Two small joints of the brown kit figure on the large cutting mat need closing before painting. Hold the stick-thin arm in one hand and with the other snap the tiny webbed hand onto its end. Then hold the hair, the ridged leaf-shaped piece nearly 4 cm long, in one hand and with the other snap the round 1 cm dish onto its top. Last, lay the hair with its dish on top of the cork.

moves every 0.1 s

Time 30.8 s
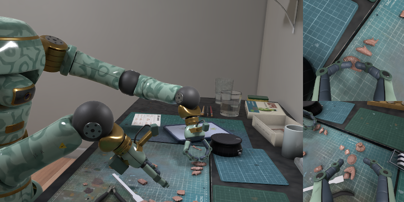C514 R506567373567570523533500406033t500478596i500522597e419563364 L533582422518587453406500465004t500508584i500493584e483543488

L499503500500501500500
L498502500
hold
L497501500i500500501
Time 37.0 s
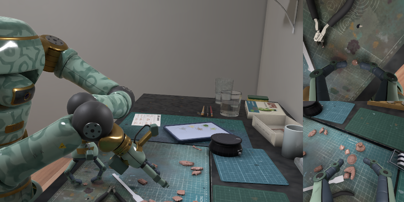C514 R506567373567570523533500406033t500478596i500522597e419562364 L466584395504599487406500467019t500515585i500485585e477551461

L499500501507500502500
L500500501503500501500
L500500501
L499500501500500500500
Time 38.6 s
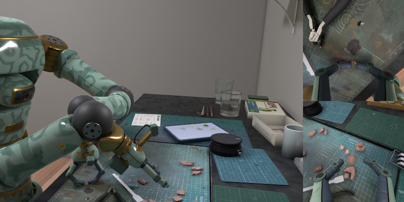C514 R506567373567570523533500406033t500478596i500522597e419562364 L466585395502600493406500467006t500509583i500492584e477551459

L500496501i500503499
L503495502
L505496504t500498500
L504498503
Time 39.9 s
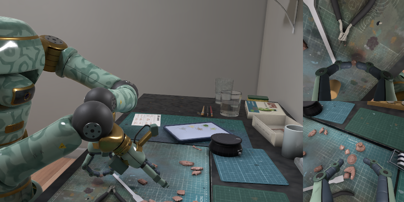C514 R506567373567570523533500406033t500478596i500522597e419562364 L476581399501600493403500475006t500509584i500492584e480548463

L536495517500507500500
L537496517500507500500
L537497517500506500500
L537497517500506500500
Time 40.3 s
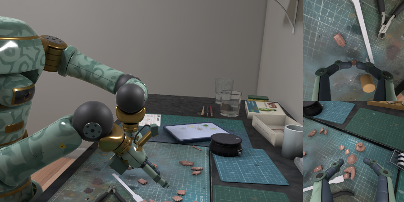C514 R506567373567570523533500406033t500478596i500522597e419562364 L490580405501600493401499483006t500509584i500492584e483544471

R499498501 L538497517500507500500
R498494506500502500500 L537497516500507500500
R497489513500504499500 L537498516500507499500
R497482526500506498500 L537498517500507499500
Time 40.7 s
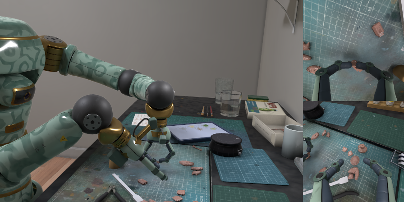C514 R505564377568570521529500404033t500478596i500522597e419563365 L508579413500600493400500495006t500509584i500492584e484541474

R498478538501508497500e510502512 L537498517500507500500
R501483546501509496500e513503518 L534499516500507500500
R504491550501509496500 L531500514500507500500
R507499551501509497500 L525501511500506500500
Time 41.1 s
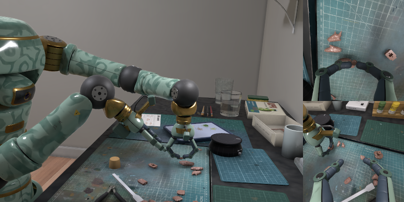C514 R506558396574566512516500401033t500478596i500522597e424565373 L523579420499600493400499505006t500509584i500492584e485538474

R510506550500509497500 L519502509500505500500
R512511548500509497500 L511503506500504499500
R514516546500509497500 L504503503t500497498i500502500
R517524539500509496500 L500502501500501500500
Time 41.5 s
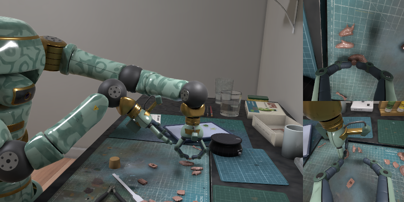C514 R511563414577563503505500400033t500478596i500522597e429567388 L527581422499600493400500509006t500509584i500492584e485537472

R519530530500509496500e506501528
R517530518500508497500
R514526507500506497500
R509519501500504498500
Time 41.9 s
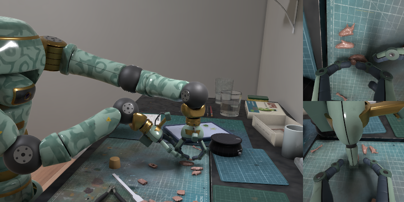C514 R520577423580559494492500400033t500478596i500522597e430568398 L527581422499600493400500510006t500508583i500492585e485537472

R505511499500503499500 Lt500499499i500504498
R502505499
hold
hold
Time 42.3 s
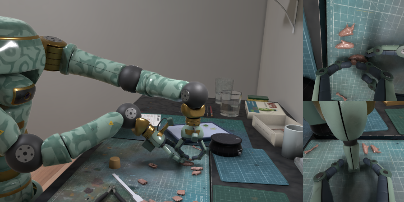C514 R521579423581559492490500400033t500478596i500522597e431568400 L527581422499600493400500510006t500509584i500492585e485537472

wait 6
L498498499
L497498499
Lt500499500i500504497
hold
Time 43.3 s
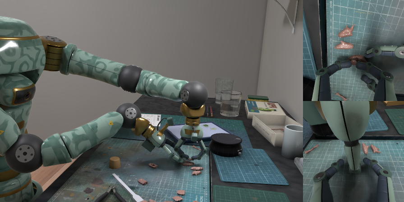C514 R521579423580559492490500400033t500478596i500522597e431568400 L527581421499600493400500510006t500509584i500492585e485537472

hold
R500502499
R501505498
R502506498
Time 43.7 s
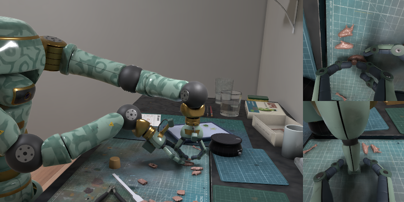C514 R521580423580559492490500400033t500478596i500522597e431568400 L527581422499600493400500510006t500509584i500493584e485537472

R501506499
R500504500
R499502500
hold
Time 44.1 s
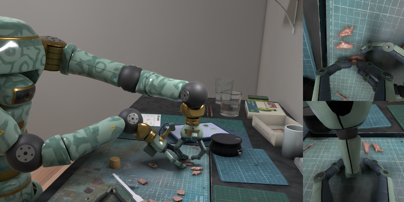C514 R522582423580559492491500400033t500478596i500522597e431568400 L527581422499600493400500510006t500509584i500493584e485537472

hold
Rt500505500i500495500
hold
Rt500505500i500495500
Rt500505500i500495500
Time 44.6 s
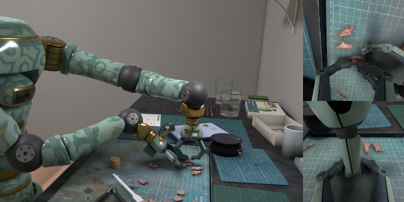C514 R522582423581559492491500400025t500482596i500518597e431568400 L527581422499600493400500510006t500509584i500493584e485537472

Rt500502499i500497499
Rt500505499i500493498
Ri500493498
Rt500504499
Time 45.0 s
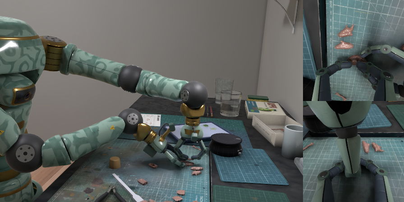C514 R522582422580559492490500400016t500486596i500513596e431568400 L527581422499600493400500510006t500509584i500493584e485537472

hold
Rt500503499
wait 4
L497501500
L495502501
L494502501
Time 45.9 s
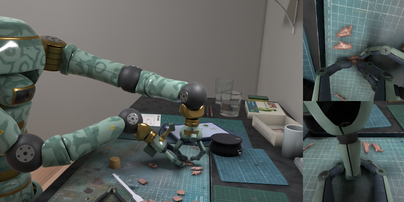C514 R522582422580559492491500400014t500487595i500512596e431568400 L526582422499600493400499510006t500509584i500493584e485537472

L495501500
L496500500
L497500500
L498500500t500497498i500502499
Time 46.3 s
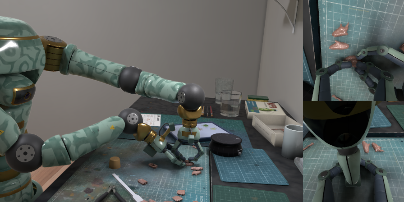C514 R522582423580559492491500400014t500487595i500512596e431568400 L525582422499600493400500509006t500509584i500493584e485538473

L499501500
L499501500
L498501500
hold
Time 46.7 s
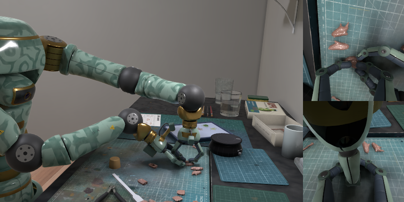C514 R522582423581559492491500400014t500487595i500512596e431568400 L525583422499600493400500510006t500509584i500492584e485538473

Lt500499500
Li500501500
Lt500501500i500499500
Rt500503499i500496499 Lt500502500i500498500
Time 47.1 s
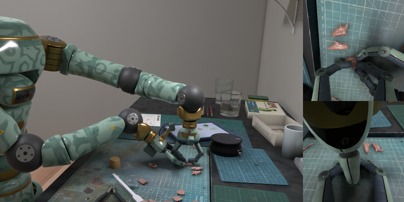C514 R522582423581559492491500400014t500487595i500512596e431568400 L525583422499600493400500510006t500509584i500492584e485538473

Rt500504499
hold
Ri500495499
Rt500504499i500494498
L499498500
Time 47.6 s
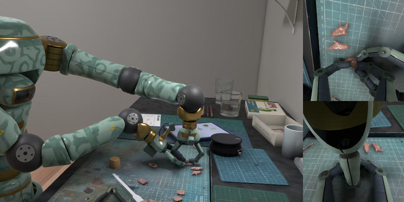C514 R522582423581559492491500400013t500487595i500512596e431568400 L525583422499600493400499510009t500511584i500491584e485538473

L499497500
L498495499
L498494499i500499501
hold
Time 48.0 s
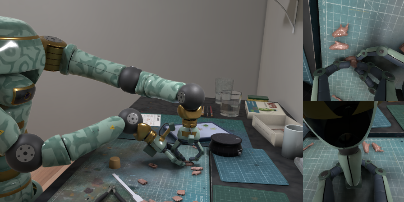C514 R522582423581559492491500400013t500487596i500511596e431568400 L525582422499600493400500510010t500511584i500490584e485538473

Lt500500501
Lt500496500i500504500
Lt500497499i500504498
Lt500496500i500504500
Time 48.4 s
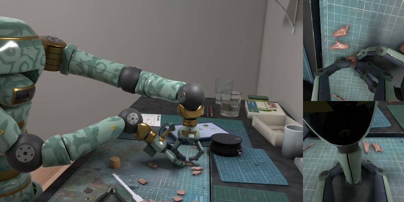C514 R522582423581559492491500400013t500487596i500511596e431568400 L525582422499600493400500510005t500508584i500492584e485538473

Lt500498499i500504498
Lt500499501i500501501
Lt500498499i500504498
Lt500501501i500499501
Lt500500501
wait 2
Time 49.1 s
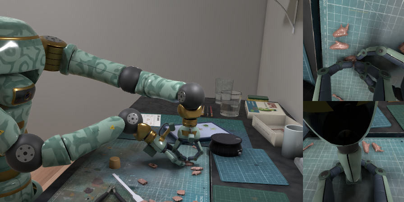C514 R522582423581559492491500400013t500487596i500511596e431568400 L525582422499600493400500510002t500507585i500494584e485538473

L498501500
L498502500
L499502500
L499502499
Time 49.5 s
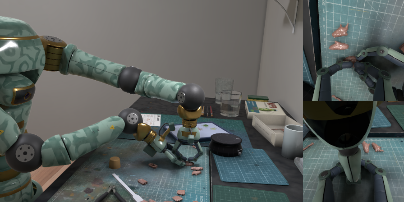C514 R522582423581559492491500400013t500487596i500511595e431568400 L525582422499600493400500510001t500506584i500494584e485538473

L499503499t500501500
L499503500t500501501
L498504500
hold
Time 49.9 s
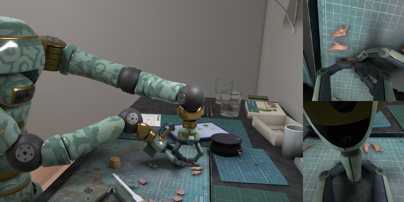C514 R522582422581559492490500400013t500487596i500511595e431568400 L525583421499600493400500510001t500506582i500494583e485538473

Lt500500501i500502500
Lt500497499i500507497
Lt500494497i500511493
L499502500i500509495
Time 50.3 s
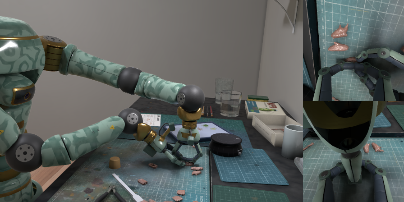C514 R522582422581559492490500400013t500487596i500511595e431568400 L525583421499600493400500510000t500504581i500497581e485538473

L499499500t500497499i500507497
L499496500t500497500i500506498
L498495500t500500501i500502499
L498496500t500504501i500496501
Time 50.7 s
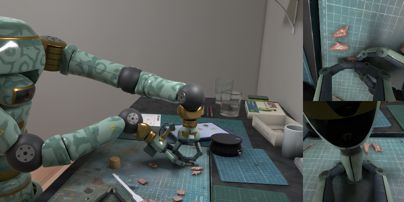C514 R522582422580559492490500400013t500487596i500511595e431568400 L525582421499600493400499510000t500505583i500497583e485538473

L498497501t500507502i500492502
Li500492502
L499500500t500504501
L499502500
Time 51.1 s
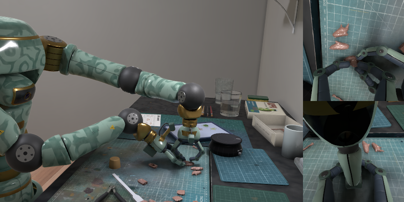C514 R522582423581559492490500400013t500487596i500511595e431568400 L525582422499600493400500510011t500512584i500489585e485538473

L498503500
L498502500i500499500
hold
hold
Ri500496499 Lt500495500i500505500
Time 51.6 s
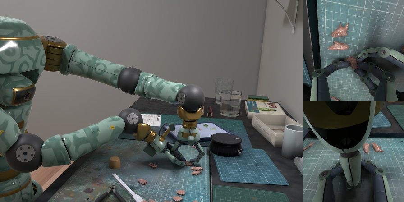C514 R522582422581559492490500400013t500487596i500511595e431568400 L525583422499600493400500510013t500512584i500488585e485539473

Rt500501500i500499500
Rt500499500i500501500 Li500505500
Rt500497500i500503500 Lt500501500i500505500
Rt500495500i500505500 L499500500t500499499i500503498
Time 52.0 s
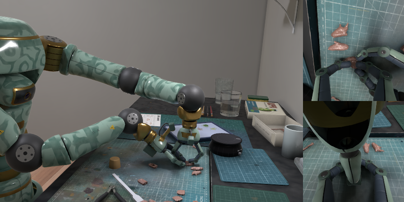C514 R522582423580559492491500400016t500486596i500513596e431568400 L525583422499600493400500510006t500509585i500492585e485538473

Rt500489500i500511500 Lt500498498i500505497
Rt500489501i500510501 Li500503497
Rt500490501 Lt500496498i500504498
Rt500493500
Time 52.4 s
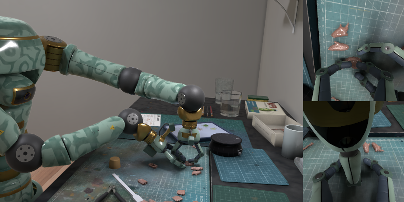C514 R522582422580559492490500400037t500475596i500523596e431568400 L525583422499600493400500510006t500509584i500493584e485539473

hold
Rt500499500
Rt500503500
R497499500t500504500
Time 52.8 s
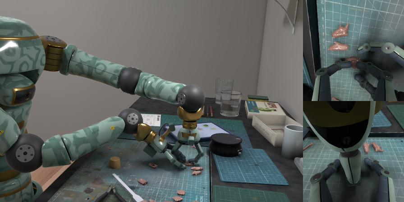C514 R522582422580559492491500400040t500472596i500524597e431568400 L525583422499600493400500510006t500509584i500492584e485539473

R486495501i500501500
R475490502
R470485502e486511491 L498498500
R472483502 L499497499
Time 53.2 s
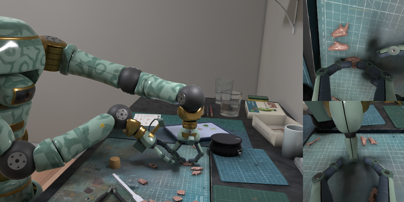C514 R514579423581559492491500400038t500475596i500524597e426572398 L525583422499600493400499510006t500509584i500492585e485538473

R483489501 L501495499
R493495500 L503495499
R498499500 L502496500
hold
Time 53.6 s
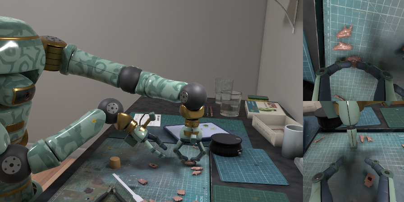C514 R510576424580559492491500400038t500475596i500524597e424573397 L526582421499600493400499510006t500509584i500492585e485538472

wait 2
L499499500
hold
Li500506497
hold
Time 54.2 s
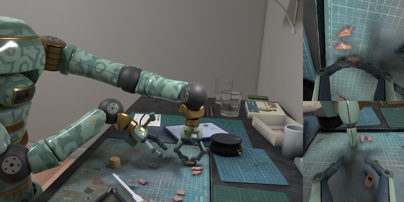C514 R510576424580559492491500400038t500475596i500524597e424573397 L527582421499600493400500510005t500509584i500492585e485537472

R498498498
R495493493500500501500 L498496500
R490488485500499502500 L496493500500501500500
R485484474500498502500 L489491499
